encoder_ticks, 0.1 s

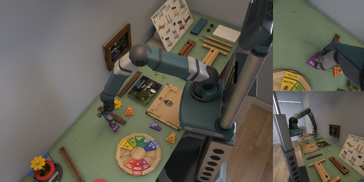R joints -14 57 98 24 47, 511 152 59, -50 33 -80, 67 -43 -60, 0, tips 14 40 123, 18 62 109, 6 44 74. Torso joints 765. Base. Camera 127 846 1424, 19 -57 -80, -96 -27 -3
1885,2698,3168,2325,2586,0,14,40,123,18,62,109,6,44,74,765,0,0,2048

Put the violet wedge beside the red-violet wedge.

1856,2637,3239,2315,2598,0,15,45,121,18,60,108,6,44,74,765,0,0,2048
